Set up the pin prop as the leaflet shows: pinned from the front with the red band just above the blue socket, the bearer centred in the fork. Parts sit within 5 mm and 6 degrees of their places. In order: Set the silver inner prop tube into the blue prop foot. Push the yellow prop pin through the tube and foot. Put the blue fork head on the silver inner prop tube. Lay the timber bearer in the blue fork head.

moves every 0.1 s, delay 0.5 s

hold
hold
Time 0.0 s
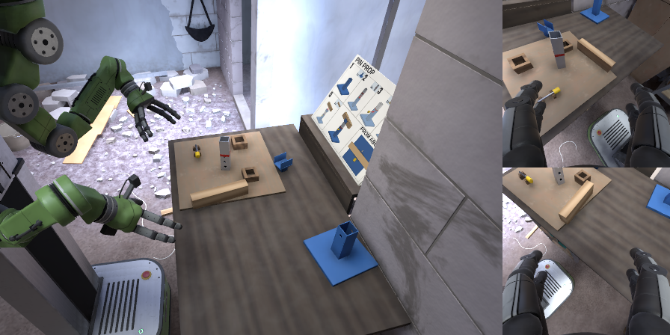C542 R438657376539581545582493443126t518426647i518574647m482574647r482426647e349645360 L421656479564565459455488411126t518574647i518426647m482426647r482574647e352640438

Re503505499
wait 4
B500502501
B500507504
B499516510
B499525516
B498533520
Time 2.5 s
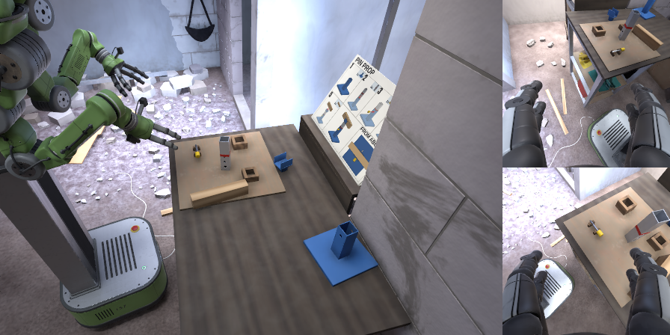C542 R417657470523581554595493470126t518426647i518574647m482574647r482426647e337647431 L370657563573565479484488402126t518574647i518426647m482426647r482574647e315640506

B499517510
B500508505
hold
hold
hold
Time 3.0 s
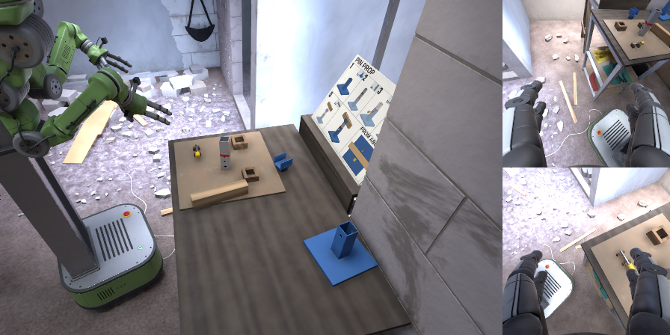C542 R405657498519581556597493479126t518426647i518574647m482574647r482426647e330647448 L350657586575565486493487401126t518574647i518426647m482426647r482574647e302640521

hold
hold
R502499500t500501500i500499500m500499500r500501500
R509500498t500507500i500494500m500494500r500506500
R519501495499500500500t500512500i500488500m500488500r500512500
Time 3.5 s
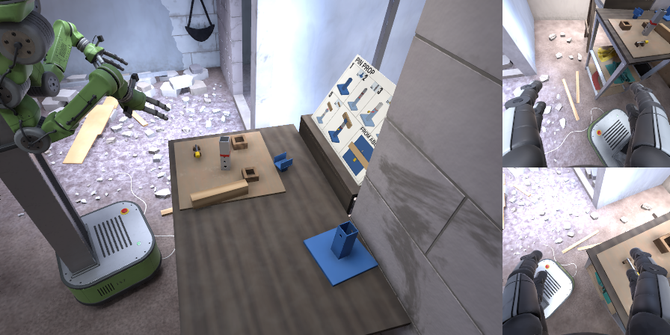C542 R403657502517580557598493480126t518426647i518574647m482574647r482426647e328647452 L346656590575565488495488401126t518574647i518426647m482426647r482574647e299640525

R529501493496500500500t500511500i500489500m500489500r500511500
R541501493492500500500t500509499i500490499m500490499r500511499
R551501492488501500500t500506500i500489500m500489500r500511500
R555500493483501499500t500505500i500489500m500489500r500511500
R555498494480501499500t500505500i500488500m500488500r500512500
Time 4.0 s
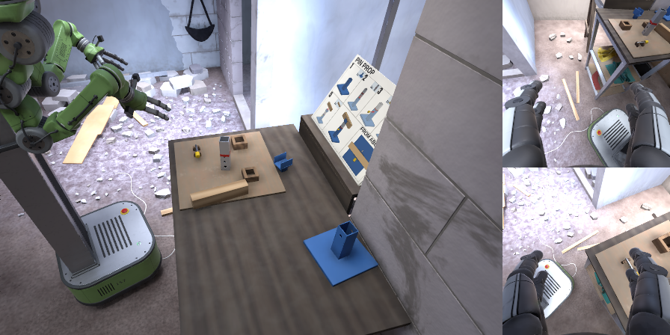C542 R404657502517581557598493481126t518428647i518571647m482571647r482428647e330647453 L345657590575565488495488401126t518574647i518426647m482426647r482574647e299640525

R550498495479502499500t500507500i500496500m500496500r500504500
R545498496478502499500t500508500i500496500m500496500r500504500
R542497497477501500500t500508500i500497500m500497500r500503500
R539497497476501501500t500502500i500490499m500490499r500510499
R536498497474501502500t500498500i500499500m500499500r500501500
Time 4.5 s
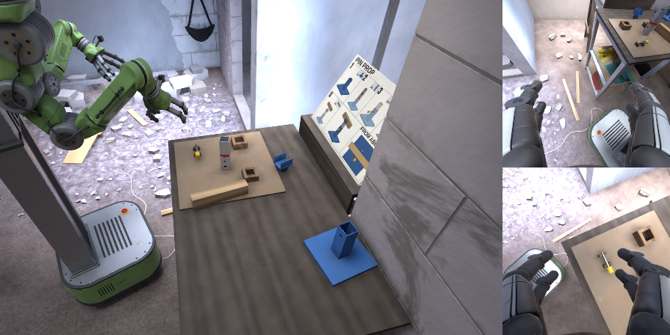C542 R428658498517589541598490482094t518443647i518553647m482553647r482447647e355646459 L346656590575565488495488401126t518574647i518426647m482426647r482574647e299640525

R533498497473501503500t500502500i500501500m500501500r500499500
R530498497473501505500i500503500m500503500
R527498496473501506500r500499500
R523499494472501507500
R520501493473501508500
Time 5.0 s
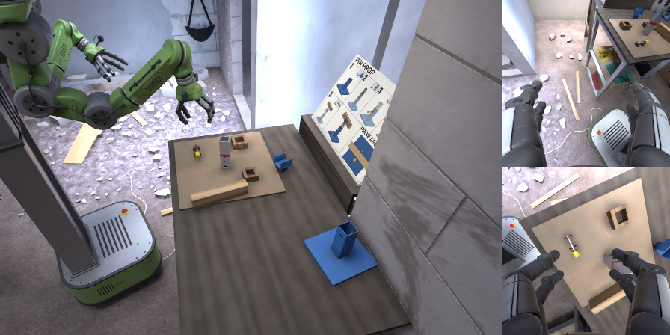C542 R453658495516599501598485486075t518453647i518544647m482544647r482456647e380632469 L346657590575565488495488401126t518574647i518426647m482426647r482574647e299640525

R516503491477500508500
R512505489482500507500
R508506488487500504500
R506506489491500502500
R503505492496500501500
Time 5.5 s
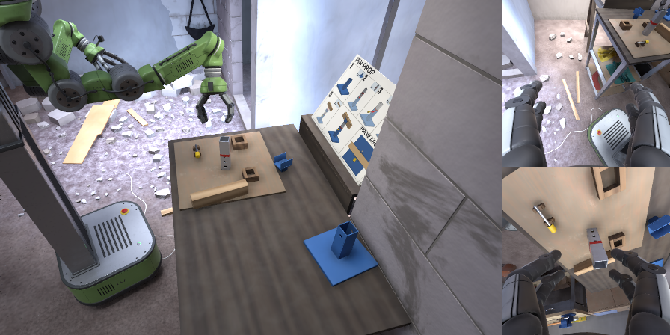C542 R469657492503588452599491490073t518455647i518545646m482545646r482456647e401614485 L346657590575565488495488401126t518574647i518426647m482426647r482574647e299640525

R502502496499500500500
hold
R499499500500499500500
hold
R499500499500500500500
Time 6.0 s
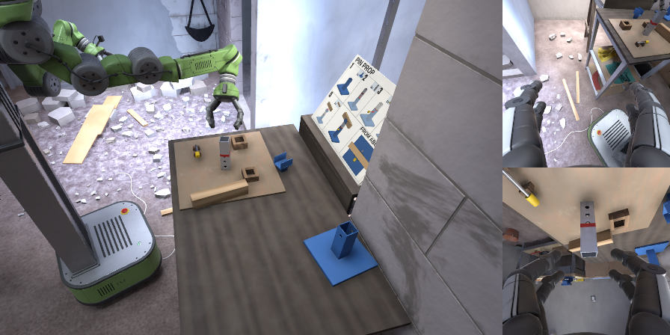C542 R476659486493568427600500490073t518455647i518545646m482545646r482456647e414606493 L346657590575565488495488401126t518574647i518426647m482426647r482574647e299640525

hold
hold
R498499500
hold
R499501499t500505500i500495500m500495500r500505500
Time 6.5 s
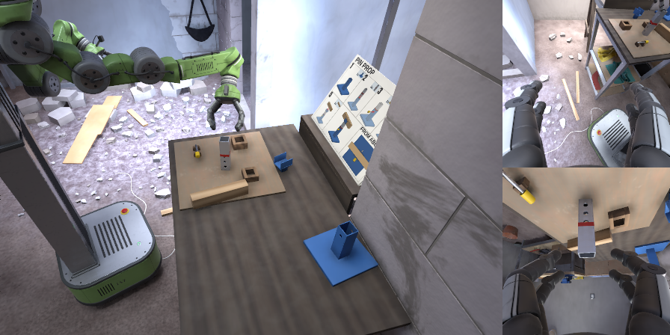C542 R477660485493567426600500491073t518455647i518545646m482545646r482456647e415607493 L346657590575565488495488401126t518574647i518426647m482426647r482574647e299640525

R499504498
R499508497t500505500i500495500m500495500r500505500e501503499
R500514494500499500500t500505500i500495500m500495500r500505500e500507498
R500517490t500505500i500495500m500495500r500505500
R498516487t500505500i500495500m500495500r500505500
R498513486t500505500i500495500m500495500r500505500
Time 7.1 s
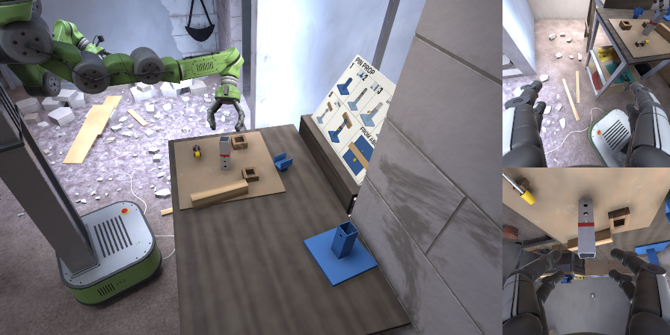C542 R477661485493567426600500490069t518458647i518543646m482543646r482458647e415607493 L346657590575565488495488401126t518574647i518426647m482426647r482574647e299640525

R498510488t500505500i500495500m500495500r500505500
R498506492t500505500i500495500m500495500r500505500
R498503495t500505500i500495500m500495500r500505500
Rt500505500i500495500m500495500r500505500
Rt500505500i500495500m500495500r500505500
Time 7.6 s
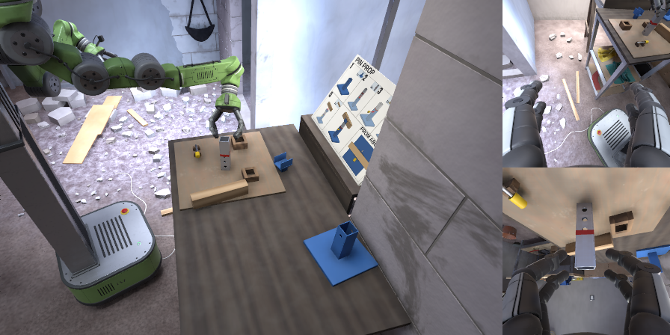C542 R477668480493567426600500491054t518465647i518536646m482536646r482465647e414613490 L346656590575565488495488401126t518574647i518426647m482426647r482574647e299641525

Rt500505500i500495500m500495500r500505500
Rt500506500i500495500m500495500r500505500
Rt500500499i500495500m500495500r500505500
Rt500498500i500495500m500495500r500505500
Rt500503499i500499499m500499499r500502499
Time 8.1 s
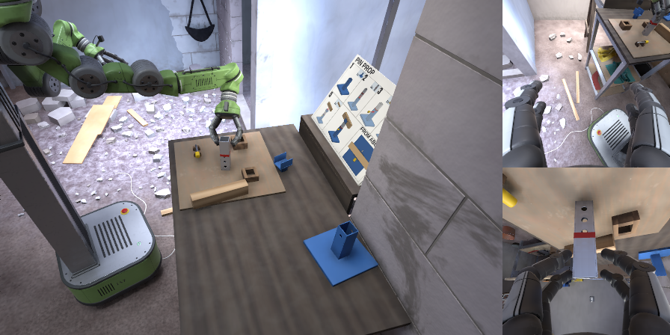C542 R477671477493567426600500491039t518473647i518529646m482529647r482472647e413615489 L346657590575565488495488401126t518574647i518426647m482426647r482574647e299641525

Rt500513496i500486495m500486495r500515494
Rt500522492i500473489m500473489r500529488
R498499499t500526489i500464483m500464483r500535483
R498498499
hold
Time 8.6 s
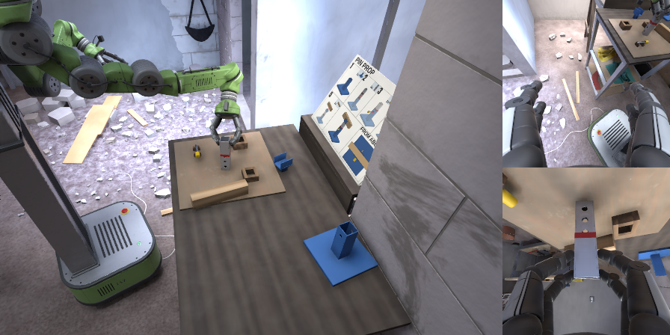C542 R477671477493567426600500491032t518475647i518523647m482523647r482476647e413615489 L346657590575565488495488401126t518574647i518426647m482426647r482574647e299641525

hold
R499496499 L497500503t500494500i500506500m500506500r500494500
R499493499 L495500509501500500500t500489500i500511500m500511500r500489500
R498486500500498499500 L492502524504501501500t500489500i500512500m500512500r500488500
R498480502500496499500 L488503538507503503500t500491500i500511500m500511500r500489500
